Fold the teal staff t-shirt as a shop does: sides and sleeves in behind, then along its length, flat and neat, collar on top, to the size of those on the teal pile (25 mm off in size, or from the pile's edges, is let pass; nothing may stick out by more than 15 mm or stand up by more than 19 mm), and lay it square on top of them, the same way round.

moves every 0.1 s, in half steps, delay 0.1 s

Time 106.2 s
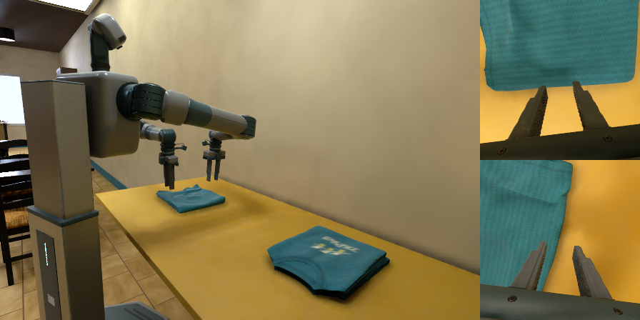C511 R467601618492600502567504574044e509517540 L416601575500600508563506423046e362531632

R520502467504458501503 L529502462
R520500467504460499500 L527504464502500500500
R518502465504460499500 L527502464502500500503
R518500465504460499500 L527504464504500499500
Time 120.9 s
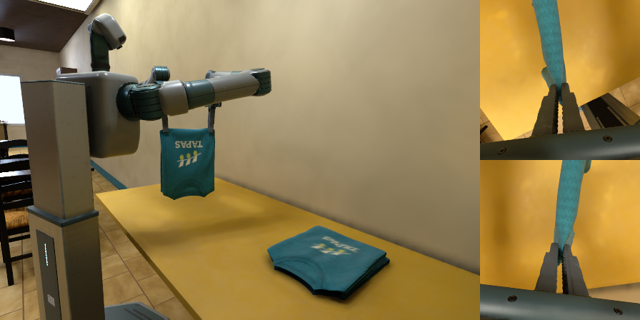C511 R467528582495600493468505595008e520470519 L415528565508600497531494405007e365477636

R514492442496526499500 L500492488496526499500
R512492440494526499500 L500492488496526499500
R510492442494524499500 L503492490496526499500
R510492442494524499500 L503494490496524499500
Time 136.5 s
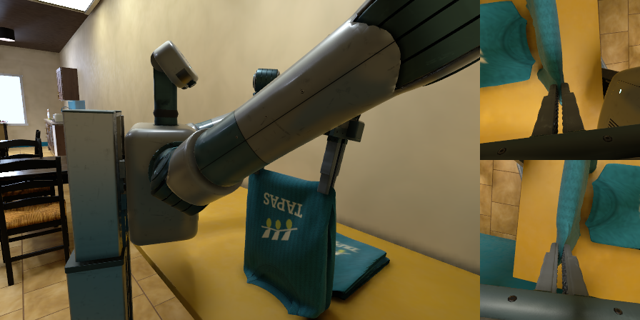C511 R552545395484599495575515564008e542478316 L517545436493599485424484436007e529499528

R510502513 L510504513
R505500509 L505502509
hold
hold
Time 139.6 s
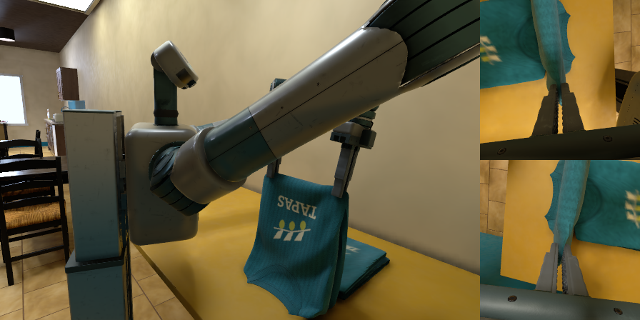C511 R565551405482598493574518564008e552477330 L530551447491598483425482436007e527509539

R542520539 L542520539498500500500
R544522541 L544522541
R544526543498500500500 L544526543
R544530543e534512558 L544530543
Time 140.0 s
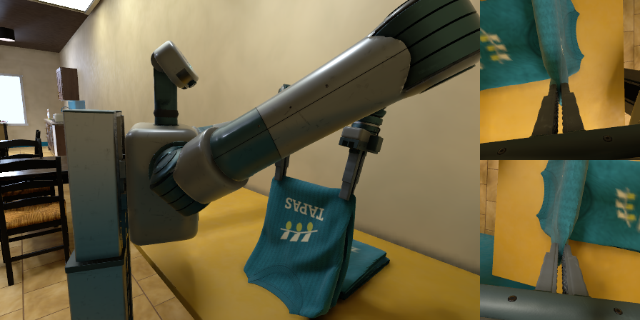C511 R573555411481598493574519564008e557479338 L538555453490598482425481437007e525515544

R544534543e532514560 L544534543500502500500
R546538542e532518558 L546538542498500502500
R546542542500500500500e534526558 L546542542
R546544542e536530560 L546544542
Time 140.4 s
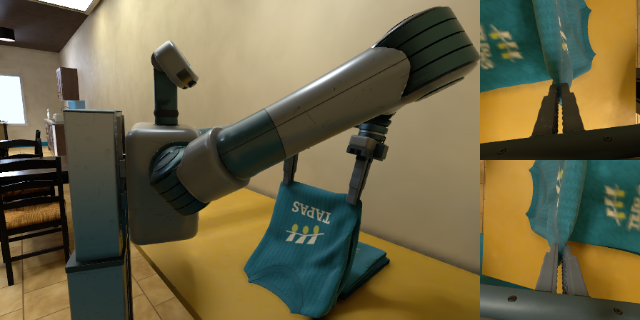C511 R581561419480598492574520564008e563481347 L546561460489598482425480437007e524522548

R546546542e534532560 L546548542
R546548542500500500500e532534560 L546548542
R544548541 L544548541500502500500
R543548539 L542546541
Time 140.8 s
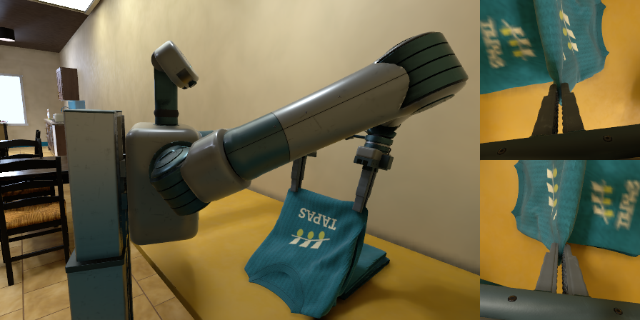C511 R590569426480598492574521564008e568487357 L554569467489598481425479437007e522528552

R541548537 L542548539498500500500
R541548537498502500500 L539548537
R539548537 L541548537
R539548537 L539548537500500500500
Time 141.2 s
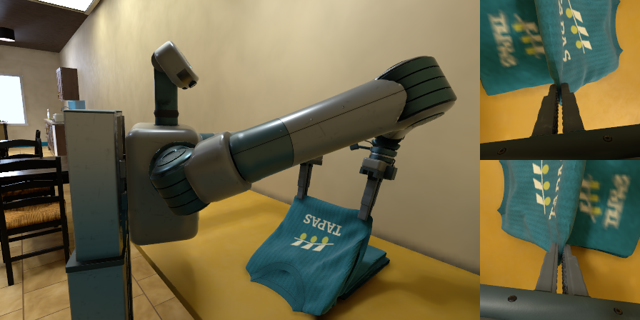C511 R597578432479597491574522564008e573493366 L561578474488597480425478437007e521534554

R537548535 L539548535
R537548533500500500500 L537550533
R537550533 L537550533498500500500
R537550533e517546566 L537550533
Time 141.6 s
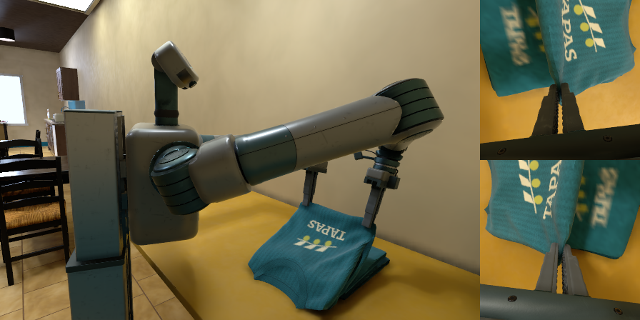C511 R604586438478597491574523564008e576501375 L569586480487597480425478437007e521539554

R537550533498500500500 L537550533
R535548532 L535548532500500500500
R532546530 L532546530
R530542526 L530544528500500500500
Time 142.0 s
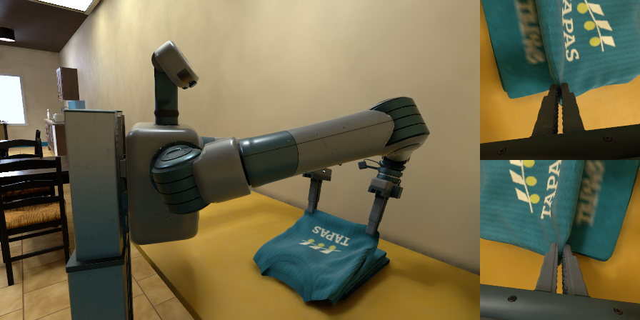C511 R611595444477597489573524563008e578508385 L575595486486597479426476437007e520544554

R527538525 L527538525
R525534523 L525534523
R523530521 L523528519
R520526517 L521526519
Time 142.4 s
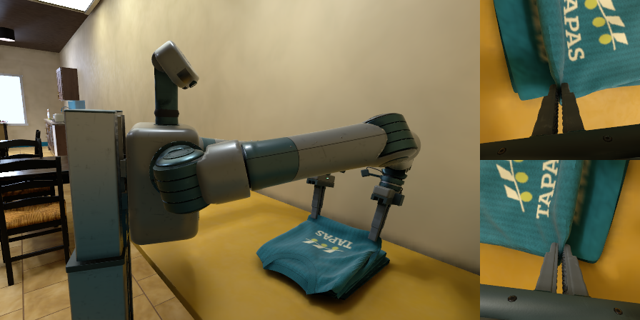C511 R616602448477597489573524563008e578515392 L580602490486597479426476437007e521547553

R518522516 L519522518
R516520514 L516520516
R514518514 L516518514
R514516512 L514516512
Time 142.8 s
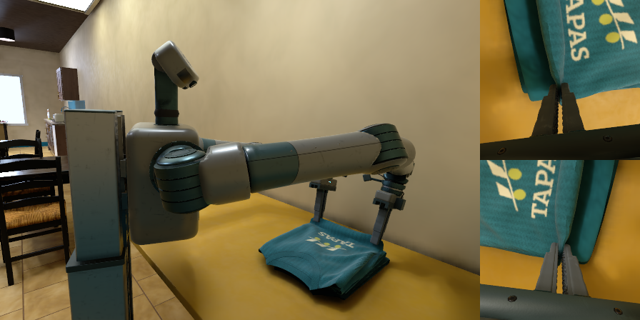C511 R619606451477597490573524563008e578520397 L584606493486597479426476437007e521548552

R512514511 L512514511
R509512509 L509512509
R505508505
hold
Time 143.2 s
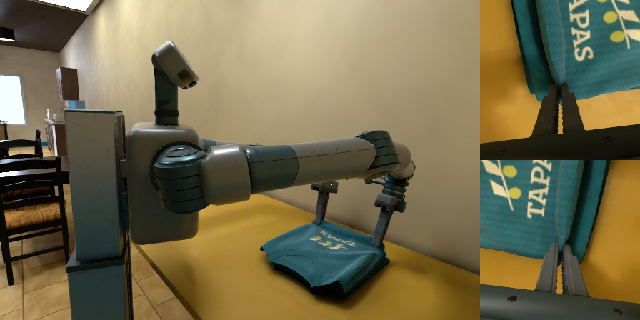C511 R621609453477597490574524563008e578523401 L586609495486597479426476437007e521549552

hold
hold
R500500500 L502500502
R502500502 L504502503
R507502505502500498500 L507502505502500498500
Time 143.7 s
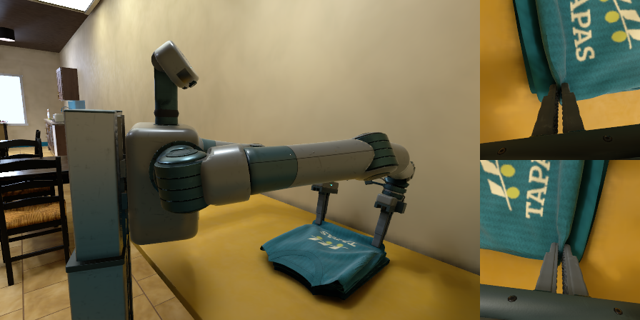C511 R622609453477597489573524563008e578524402 L586609495486597479426476437007e522549551

R507504507 L507504507
R509504507501500496500 L509504509504500497500
R509504507 L509506509
R509506507503500496500 L509506509503500496500
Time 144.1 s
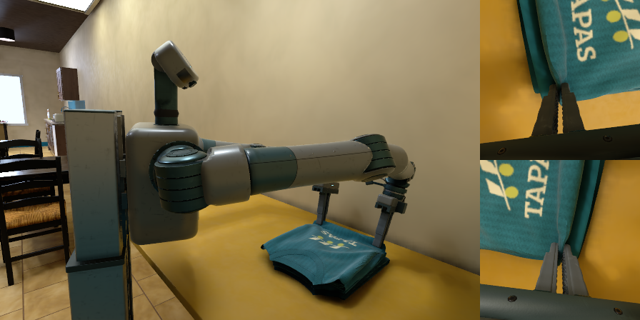C511 R623610454478597490574523563008e577525404 L588610496487597480426477437007e522549551

R507508507 L509506509
R507506507 L507506509
R507506507 L507506507
R505506505502500498500
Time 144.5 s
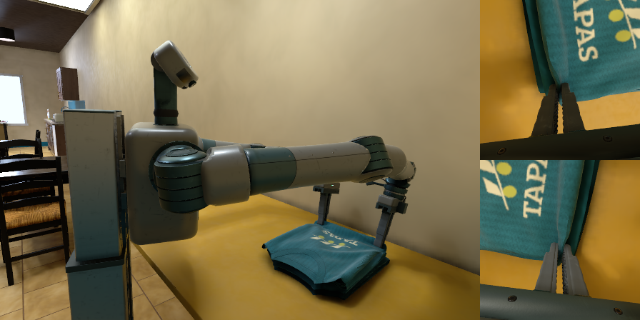C511 R625610455479597491574522564008e577527406 L589610497488597480425478437008e522549551

hold
hold
R500502500
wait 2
R500502500502500500517 L500502502502500500518
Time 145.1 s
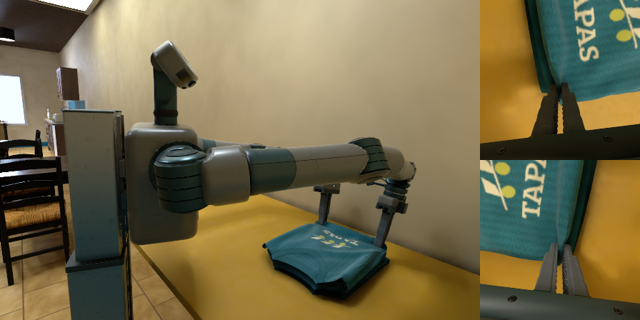C511 R625611456480597491574521564009e577527406 L590611498488597480425478437008e522549550

hold
hold
hold
R498494498501500496510 L498494498503500496510
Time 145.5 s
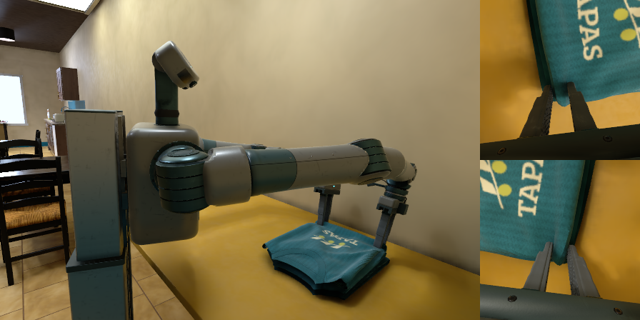C511 R626611456479597491574521564026e577527406 L590612498488597481425479437026e522549551

R500494502505500491500 L500494502505500491500
R504494503509500489510 L505494505509500489510
R507492505512500486500 L507492507510500487500
R507490507513500488509 L509490507510500487508
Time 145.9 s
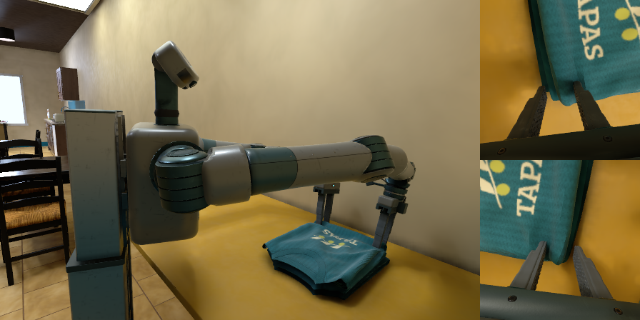C511 R626611457484599494575516565046e578524401 L591611499493598484424484436046e521548552

R507488507511500488500 L509490507511500488500
R503492506507500493500
R501496504
L500496500502500498500
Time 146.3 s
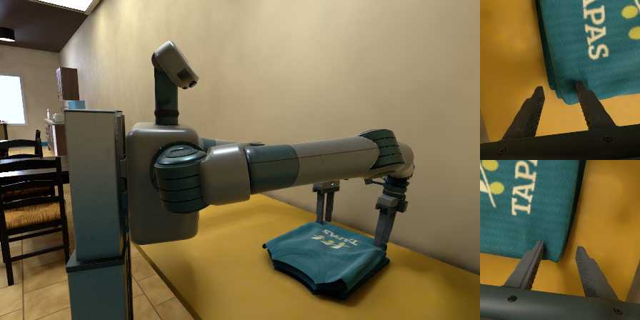C511 R628610458490599500575508565055e578521397 L592610500499599490424492436054e521547553

hold
hold
hold
hold
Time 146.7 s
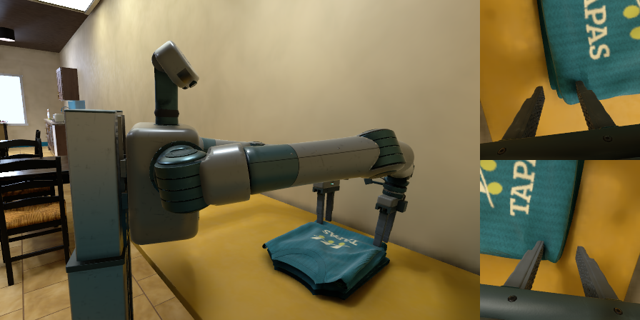C511 R628610458490599500575508565055e578521397 L592609500499600490424493436054e521547553

hold
R497498496
R499498492 L497500496
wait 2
L500498498
hold
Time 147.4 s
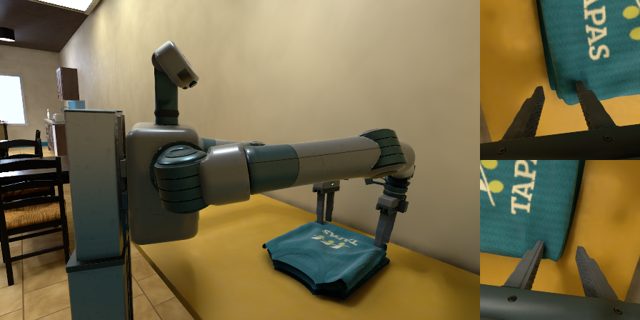C511 R628610458490599500575508565055e579521396 L592610500499599490424493436054e521547553

hold
L498496498
R498492498 L498492498
R498486498 L498486498
R496478499 L498480500
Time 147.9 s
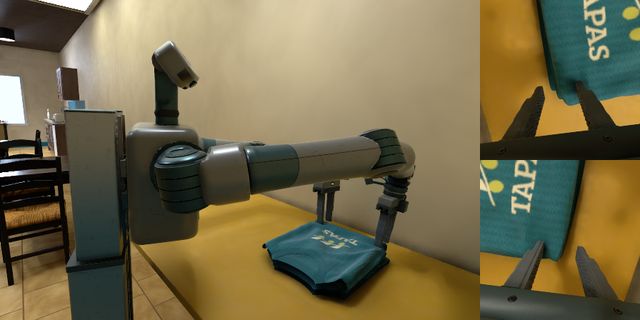C511 R628609458490599500575508565055e579521396 L592609500499599490424493436054e521546552

R496474499 L496474501500500500503
R496468499 L496470499500500500503
R496464499502500498503 L494464499
R494458497e496474499 L494458497
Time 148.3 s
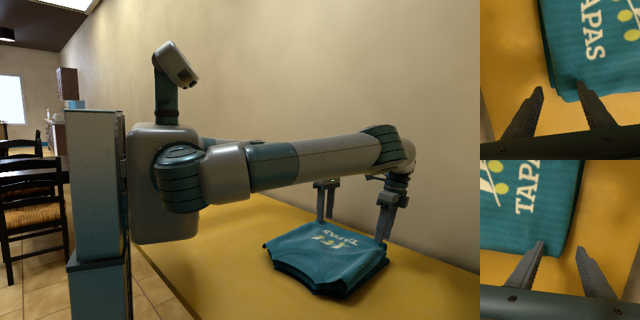C511 R628604458490600500575507565057e578518395 L592604500499599490424493436057e521544553

R491452491502500500500 L489450495500498498503
R484440484502500502500 L480440489498498498500
R474432475505500505505 L469432482496500497500
R467424464507502505500 L458426475495500493500
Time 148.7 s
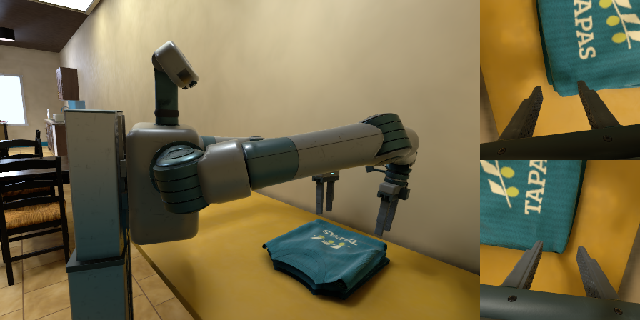C511 R626595456490599502575507565063e578511391 L590595498501599489424493435060e520540555

R462424455509502507500 L449426468493500491505
R457430451511500507500 L445432465493500491500
R455440452511500507504 L445438465493500493500
R453450452509500505500 L445450463495500493500
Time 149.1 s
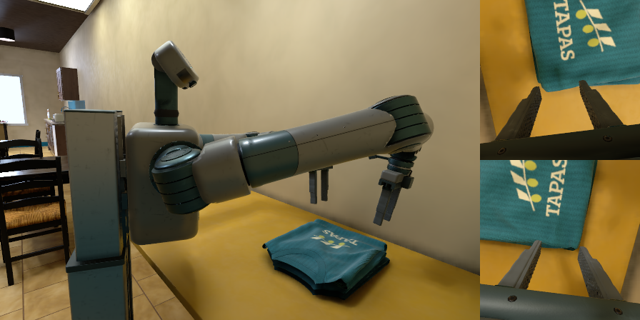C511 R619583448487599508576505565067e576502376 L581583493506599485424495436065e516535560

R453458450509500505500e488472423 L445458463495500493503
R453462450508500503500 L442464461495500493500
R453468448508500503503 L442466461495500493500
R451474450508502503500 L443472463497500494500
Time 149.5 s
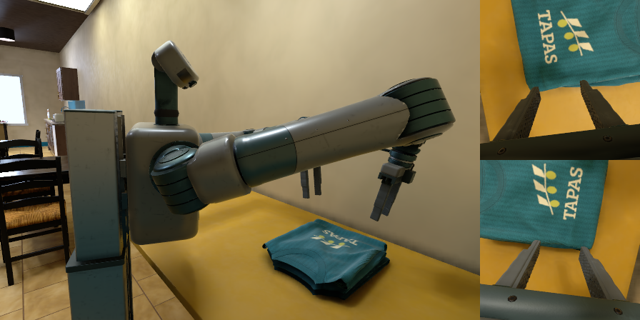C511 R612577440485598513576503565070e574497361 L572577486511598483424497435068e514533563

R453478454508500503500 L445478463497500494500
R458482457506500501500 L449484466499500494500
R463486463506500501500 L456488472497500494503
R474492475 L469492482
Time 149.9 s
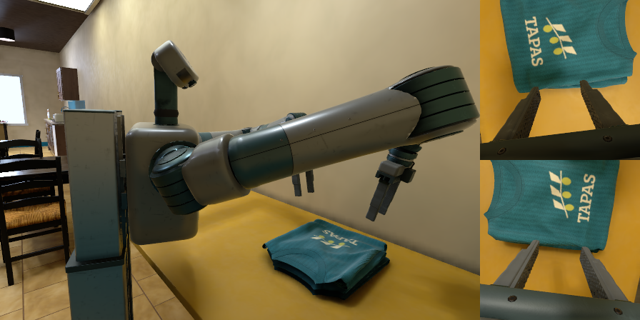C511 R605574432485597517576500565070e570495348 L563574481515597482424500435071e513532564

hold
hold
R496498501 L498500500
Le502494498
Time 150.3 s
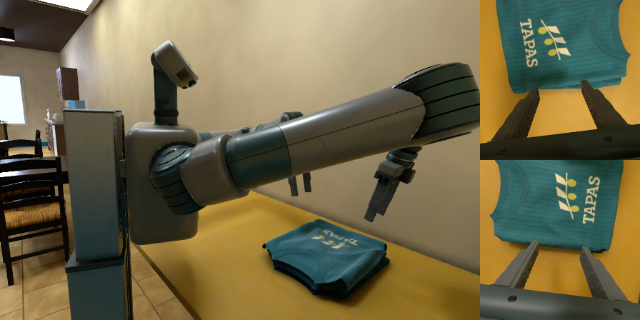C511 R603574431485597518576500565070e570496346 L562574480516597481424500435071e512532564

hold
hold
hold
hold
hold
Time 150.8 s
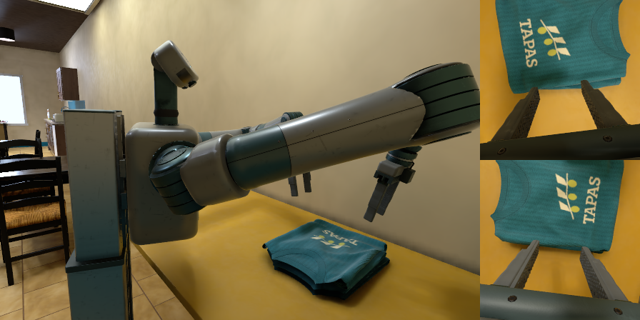C511 R603574431484597518576500565070e570496346 L562574479516597481424500435071e512531564

R498498500
hold
R498498502
hold
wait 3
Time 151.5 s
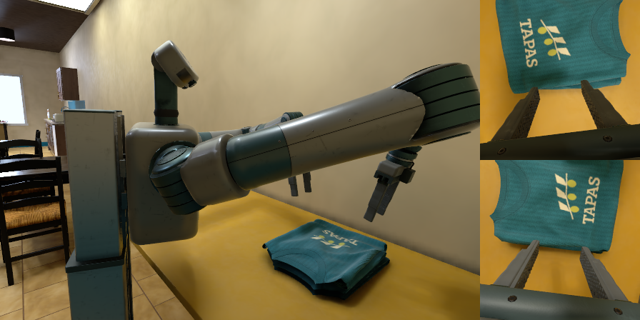C511 R603574431484597518576500565070e570496346 L562574480516597481424500435071e512531564

L488506500502498502500
L476516499504498501497
L466526499504500503500
L459530497504500503500
L455536496505500505500
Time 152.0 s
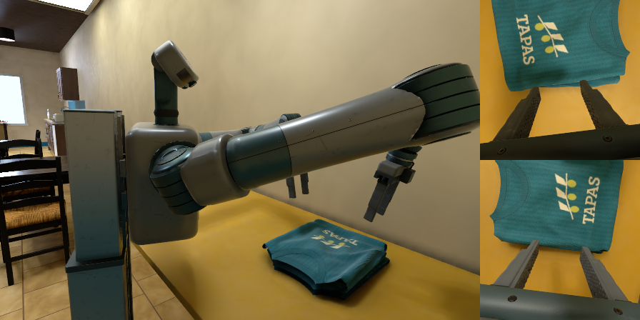C511 R603574431484597518576500565070e570496346 L558577479515597483424500435068e512532564

L453540496507500505500
L451546494507500505500
L448552491507500507497
L446558489507500507500
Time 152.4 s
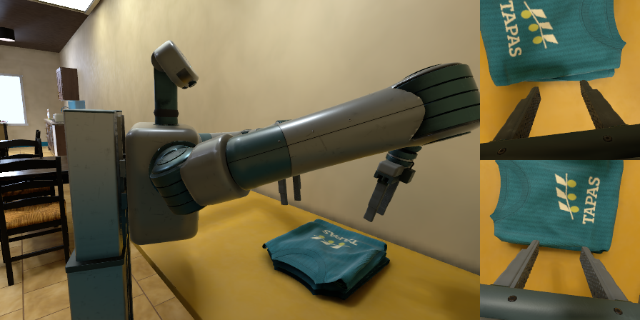C511 R603574431484597518576500565070e570496346 L550584479512598487424500435068e512536564

L446562487509500507500
L444568485509500507500e511530488
L441574482509500509500
L445576481509500509500
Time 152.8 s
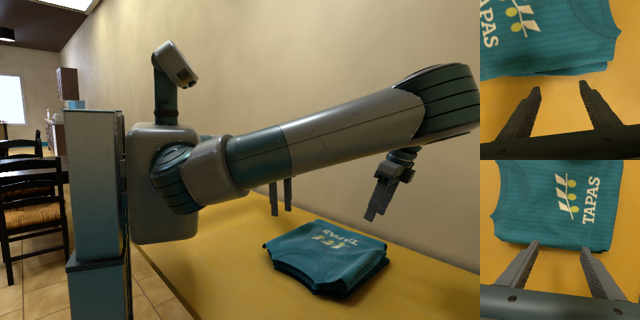C511 R603574431484597518576500565070e570496346 L541595476508599492424500435065e514541562

L453572482509500509500
L464566487507500507500
L474556487507502505500
L483548490505500505500
